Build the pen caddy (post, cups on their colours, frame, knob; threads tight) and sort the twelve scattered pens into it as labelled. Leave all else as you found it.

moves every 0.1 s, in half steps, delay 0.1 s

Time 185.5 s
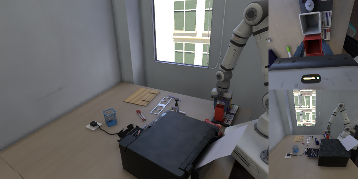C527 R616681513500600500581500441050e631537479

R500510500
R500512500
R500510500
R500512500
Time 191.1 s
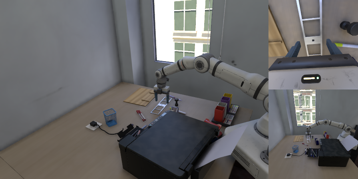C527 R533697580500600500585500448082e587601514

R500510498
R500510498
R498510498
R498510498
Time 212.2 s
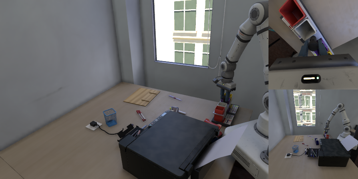C527 R630675534500600500459500591029e640538484

R498504498
hold
R496504498
hold
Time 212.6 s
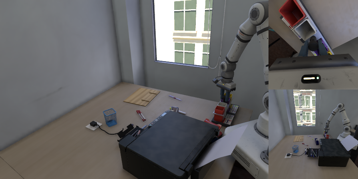C527 R630675534500600500459500591029e640538484

R494504500
hold
R494504502
R496504502
R500504502
R502504502
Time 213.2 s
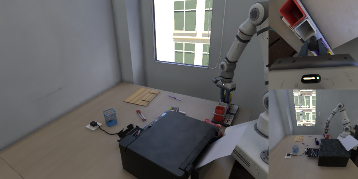C527 R630675534501600500459501591029e639538484

R504504502
R506504502
R506504500
R502500500500500500500
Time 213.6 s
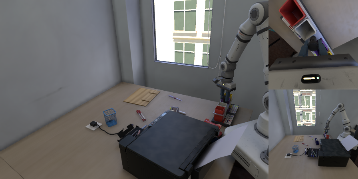C527 R630675534500600500459500591029e640538484

hold
hold
hold
hold
R502500500500508500500
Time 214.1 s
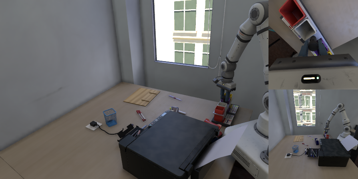C527 R630675534500600500459500591029e640538484

R502500500500544500500
R502500500500584500500
R502500500500608500500
R502500500498614500500
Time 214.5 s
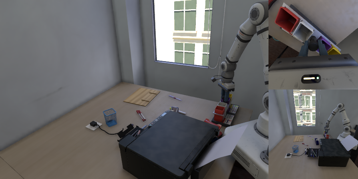C527 R630675534500600500495500600029e640538484

R502500500498614500500
R502500500498614500500
R502500500500614500500
R500500500500614500500
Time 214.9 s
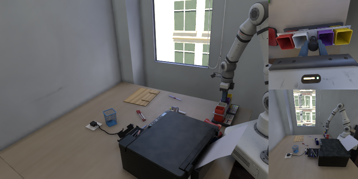C527 R630675534499600500568501574029e640538484

R500500500498614500500
R500500500498614500500
R500500500500614500500
R500500500500612500500
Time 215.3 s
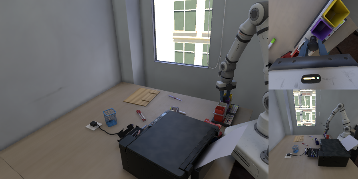C527 R630675534500600499600500503029e640538484

R500500500500612500500
R500500500500614500500
R500500500500614500500
R500500500500612502500
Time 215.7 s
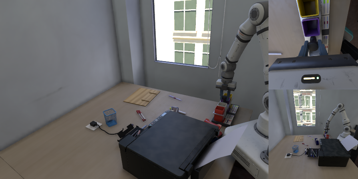C527 R630675534500600500573500431029e640538484

R500500500500612502500
R500500500500614500500
R500500500500614500500
R500500500500612500500
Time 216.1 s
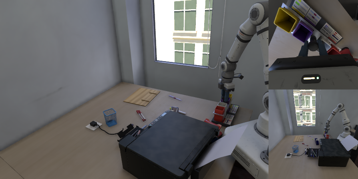C527 R630675534500600500503500400029e640538484

R500500500500612500500
R500500500500614500500
R500500500500614500500
R500500500500606500500
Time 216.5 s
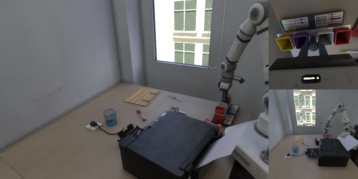C527 R630675534500600500431500428029e640538484

R500500500500568500500
R500500500500528500500
hold
hold
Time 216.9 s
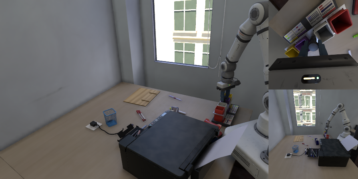C527 R630675534500600500408500461029e640538484

R500500502500502500510
R500500502500502500509
hold
hold
R500500498500492500500
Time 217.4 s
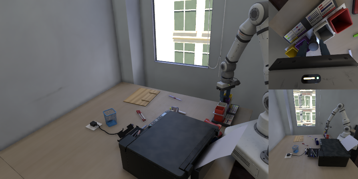C527 R630676534500600500408500461038e640538485

R500500498500456500500
R500500500500416500500
R500500500500394500500
R500500500500388500500
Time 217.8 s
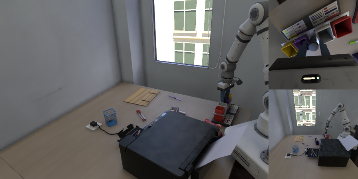C527 R630676534500600500422500437038e640538485

R500500500500388500500
R500500500500388500500
R500500500500388500500
R500500500500388500500
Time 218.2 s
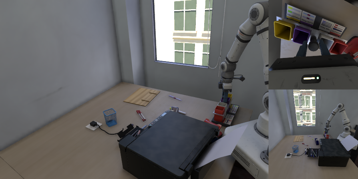C527 R630676534500600500489500401038e640538485

R500500500500388500500
R500500500500388500500
R500498500500388500500
R500498500500388500500
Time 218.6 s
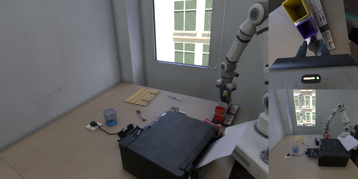C527 R630676534500600500563500422038e640538485

R500500500500388500500
R500500500500388500500
R500500500500388500500
R502500500500388500500
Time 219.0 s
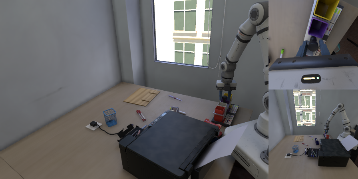C527 R630676534500600500599500489038e640538485

R502500498500388500500
R500500500500388500500
R500498500500388500500
R500500500502388500500
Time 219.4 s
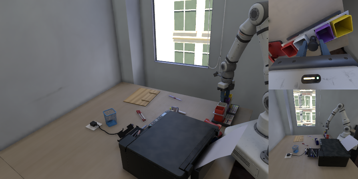C527 R630676534500600499578501562038e640538485

R500500500502388500500
R500500500500388500500
R500498500500388500500
R500500500500388500500
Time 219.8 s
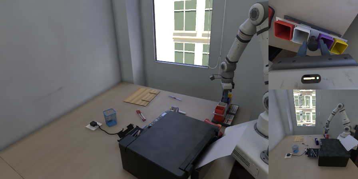C527 R630676534500600500512500599038e640538485

R500500498500388500500
R500500500500388500500
R500500500500388500500
R500500500502388500500
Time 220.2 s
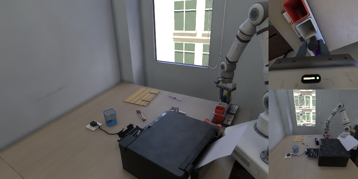C527 R630676534500600499438501579038e640538485

R500500500502388500500
R500498500500394500500
R500498500500432500500
R500500500500472500500
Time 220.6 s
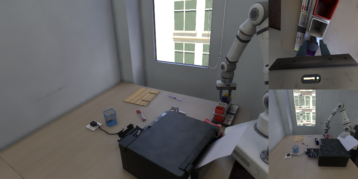C527 R630676534500600500401500513038e640538485

hold
R500500500500500500487
hold
hold
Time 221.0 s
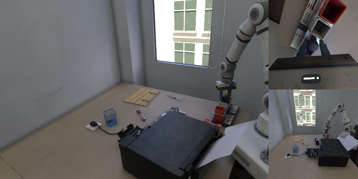C527 R630676534500600500400500501038e640538485

hold
hold
hold
R500500500500508500500
R500500500500546502500
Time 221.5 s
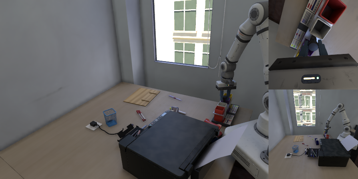C527 R630676534500600500400500501029e640538485

R500500500500590502500
R500500500500614500500
R500500500498620500500
R500500500500620500500
